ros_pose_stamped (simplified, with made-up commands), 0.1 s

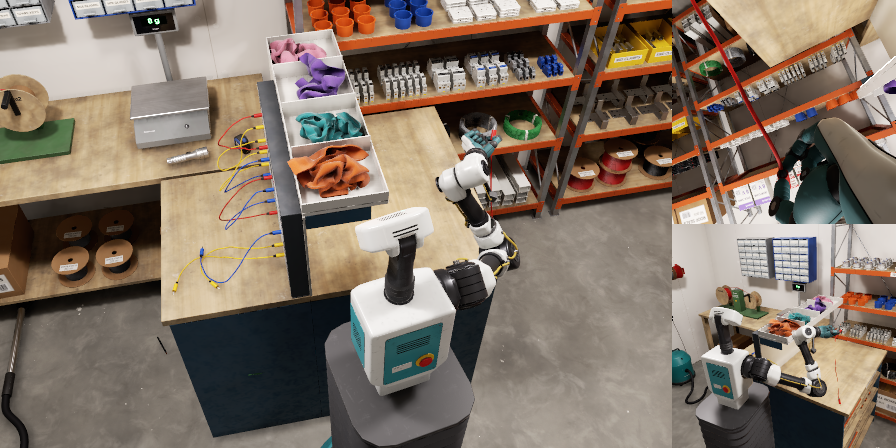R 414 -477 510, 42 -89 16, 77 26 -58, 2, tips 18 34 106, 18 57 108, 6 45 62, -10 43 56, -22 42 51. Base. Camera -789 384 1691, 65 -20 -73, -33 -94 -3
pose: {position: {x: 0.4137, y: -0.4768, z: 0.5101}, orientation: {x: 0.162, y: 0.628, z: -0.587, w: 0.484}}
gripper: {position: 0.0020}
thumb: {thumb_x: 0.0177, thumb_y: 0.0341, thumb_z: 0.1064}
index: {index_x: 0.0185, index_y: 0.0574, index_z: 0.1083}
middle: {middle_x: 0.0064, middle_y: 0.0448, middle_z: 0.0623}
ring: {ring_x: -0.0101, ring_y: 0.0429, ring_z: 0.0558}
little: {little_x: -0.0218, little_y: 0.0424, little_z: 0.0506}
base: {forward: 0.0000, left: 0.0000, turn_left: 0.000}

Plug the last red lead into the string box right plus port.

pose: {position: {x: 0.4125, y: -0.4723, z: 0.5359}, orientation: {x: 0.106, y: 0.635, z: -0.588, w: 0.490}}
gripper: {position: 0.0000}
thumb: {thumb_x: 0.0187, thumb_y: 0.0462, thumb_z: 0.0995}
index: {index_x: 0.0213, index_y: 0.0455, index_z: 0.1004}
ring: {ring_x: -0.0107, ring_y: 0.0437, ring_z: 0.0551}
little: {little_x: -0.0213, little_y: 0.0424, little_z: 0.0507}
base: {forward: 0.0001, left: -0.0002, turn_left: 0.000}
